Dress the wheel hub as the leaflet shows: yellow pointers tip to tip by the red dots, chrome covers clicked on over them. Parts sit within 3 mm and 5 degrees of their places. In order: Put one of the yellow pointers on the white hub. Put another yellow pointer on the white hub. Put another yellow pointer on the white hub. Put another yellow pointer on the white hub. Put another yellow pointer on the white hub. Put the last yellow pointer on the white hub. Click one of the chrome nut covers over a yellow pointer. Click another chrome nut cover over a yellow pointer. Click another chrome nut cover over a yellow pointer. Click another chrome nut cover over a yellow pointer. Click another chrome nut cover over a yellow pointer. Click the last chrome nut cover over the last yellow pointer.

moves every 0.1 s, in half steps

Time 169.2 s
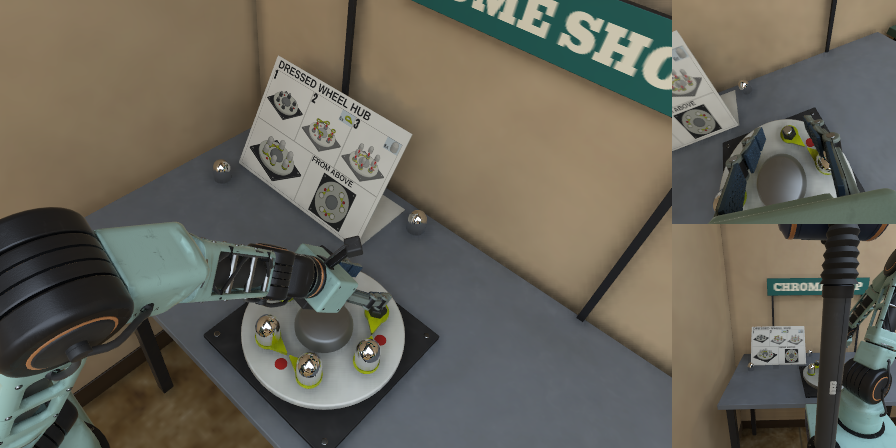C548 R524690391555569547565500424068e453578304

R549530583503474498500
R548532589503472498500
R550532591505472496500
R551530589505472496500
R550530591505472496500
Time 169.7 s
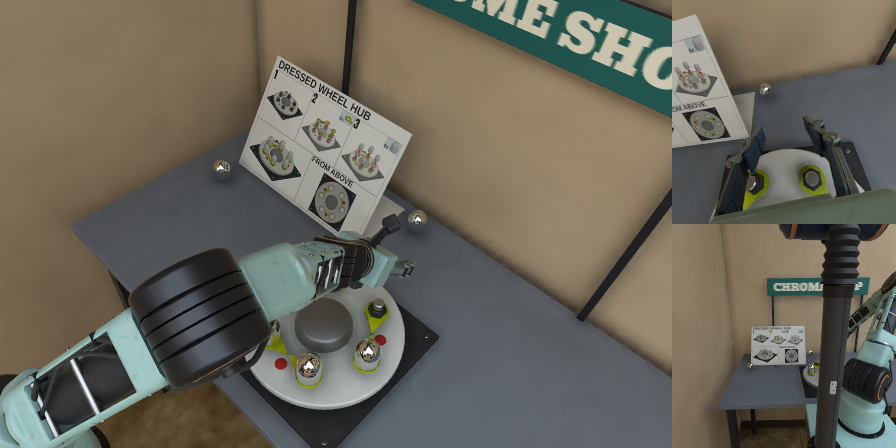C548 R538699415542567561582500443068e477594310

R550530591505472496500
R548532592505474496500
R547532590505478496500
R545534591503480498500
R542536591503484498500
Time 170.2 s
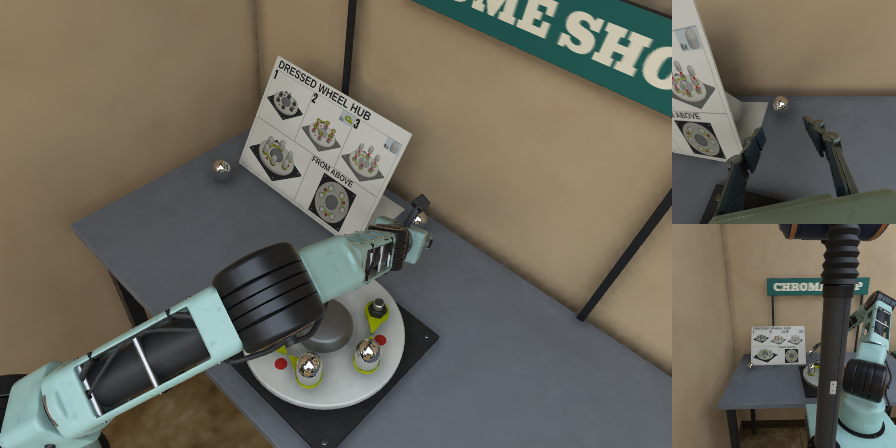C548 R550708440529564571593500462068e489612328

R538536589503488498500
R535532582503492498500
R527524565
R517518545502498499500
R511508527502500499500
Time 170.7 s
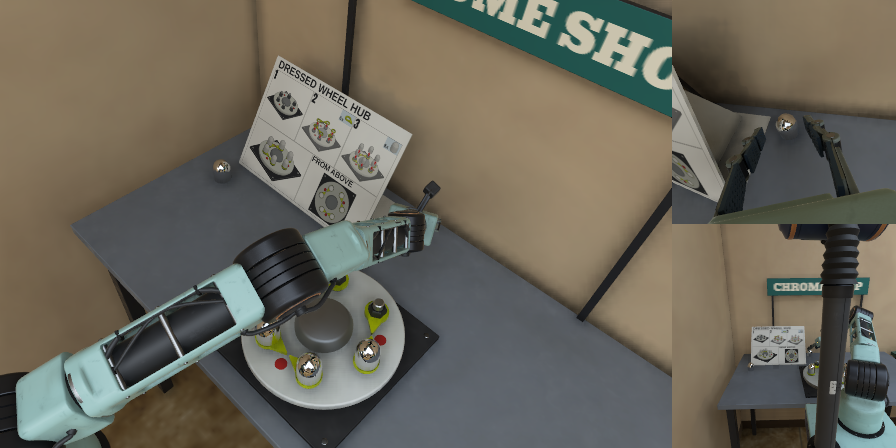C548 R557716457525563573595500468068e490628347

R507504515
hold
hold
hold
hold
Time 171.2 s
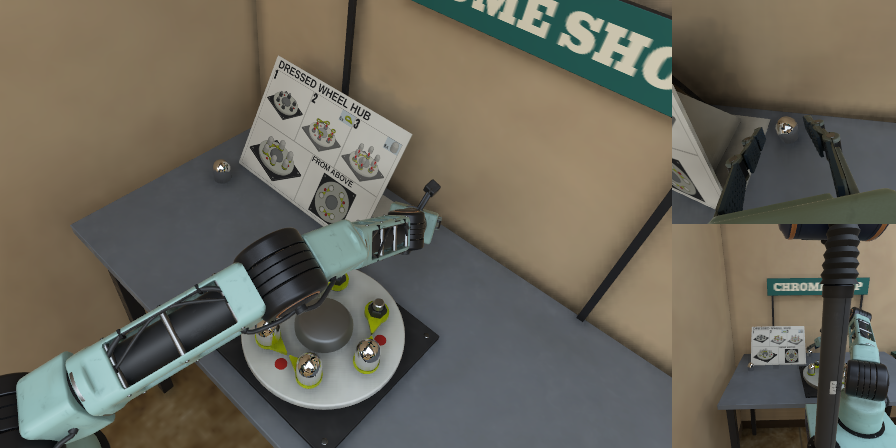C548 R558716459525563574595500467068e490630348

R505516509
R508532517
R509544521
R507542522
R507538520
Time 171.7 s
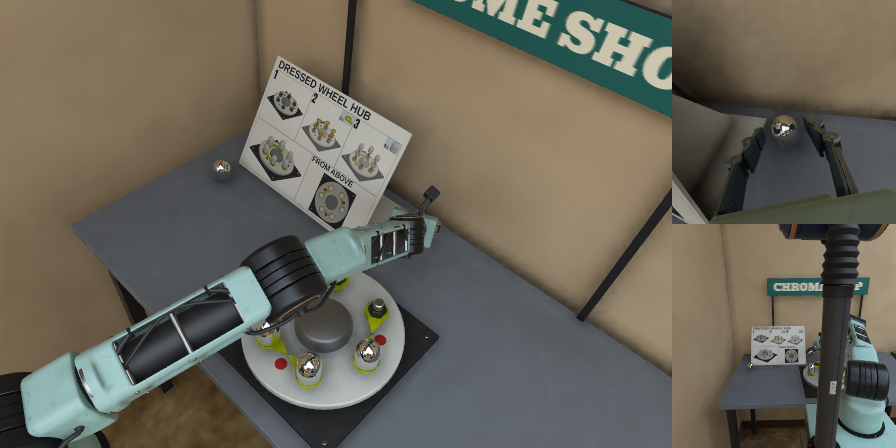C548 R559725463525563574595500468068e490639353

R505532516
R504522512
R503514508
hold
hold
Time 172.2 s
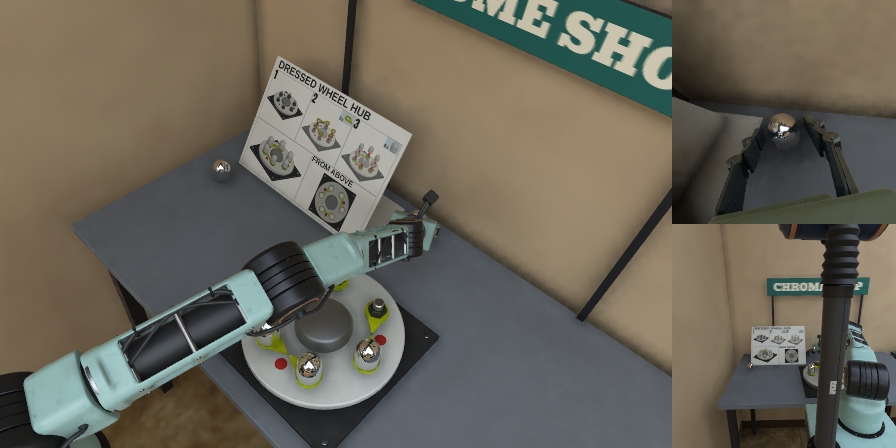C548 R560730466525563574595500468068e490646356

R500500500500500500460
R500500500500500500460
R500500500500500500460
R500500500500500500460
R500500500500500500460
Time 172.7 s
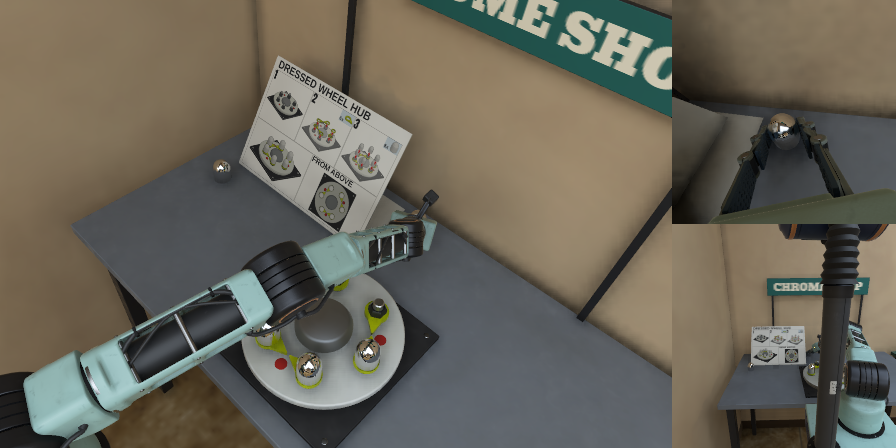C548 R560729466525563574595500468045e490646356

R500500500500500500490
R500500500500500500490
R500500500500500500490
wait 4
R499484496500502500500
R497464490500504500500
R488444471500512500500
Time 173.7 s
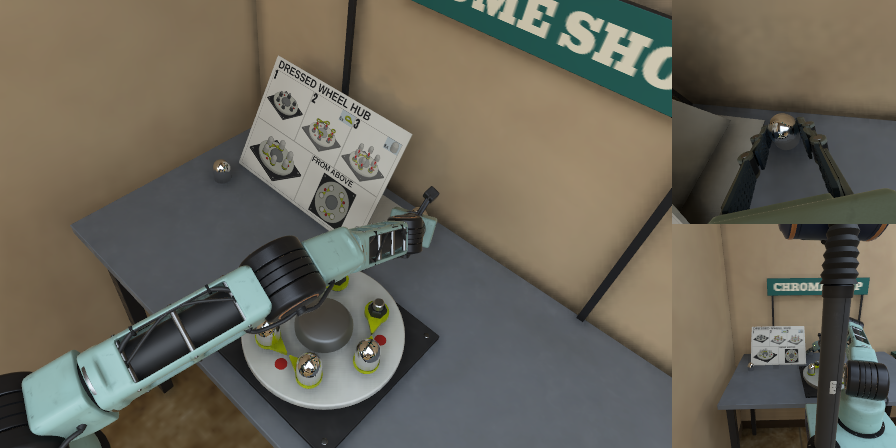C548 R560725464527563573594500465044e490641355

R478440451498520501500
R470442432498526501500
R465452418498530501500
R462464411500534500500e484416434
R460470409500534500500e478428446
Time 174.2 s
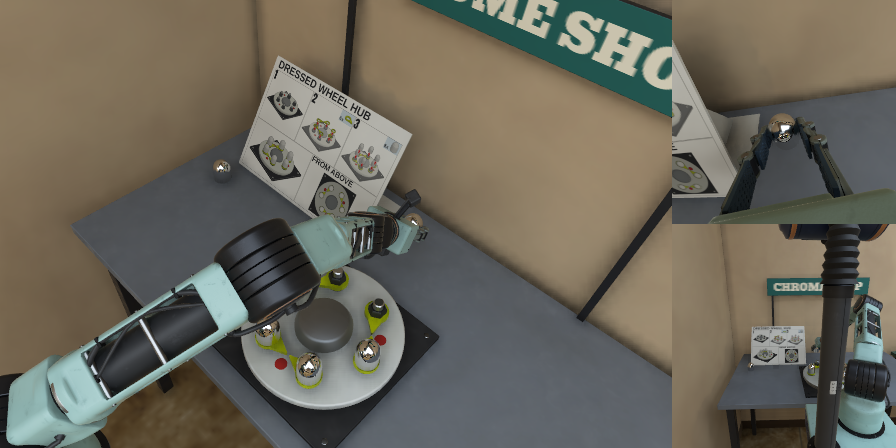C548 R551711443547562563580499441044e487616339

R460474412500534503500e471434459
R462480411500536503500
R460480409498538501500
R460480409498538501500
R460482409498536501500
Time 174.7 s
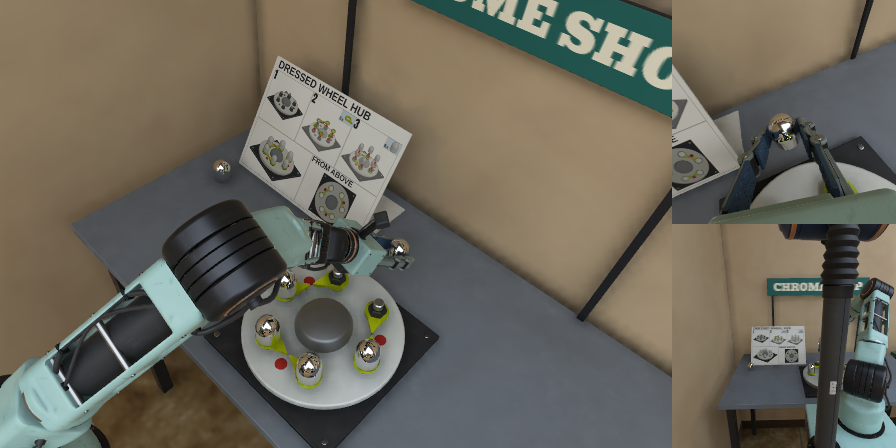C548 R540705419564563544557500418044e479599329

R460484409497536500500
R464486414498536501500
R467492424498532501500
R476498443498524501500
R484502459500518500500
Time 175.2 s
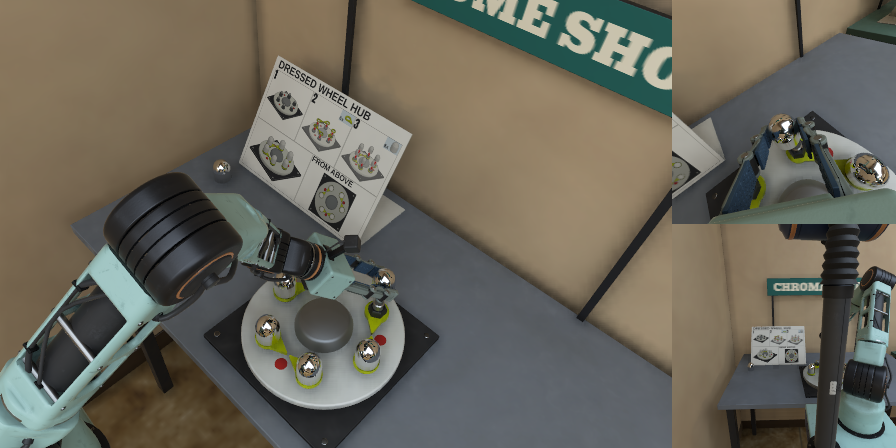C548 R531702399573563525533500406044e469590327

R491506479500512500500
R495510491
hold
hold
R500500500
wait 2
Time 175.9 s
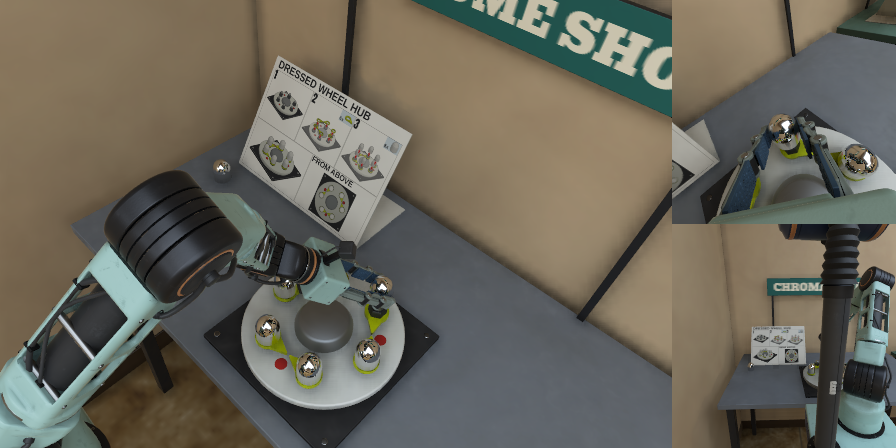C548 R531703397574563522529499404044e469590328

R500504500
R500510500
R500512500
R500510500
R500510500
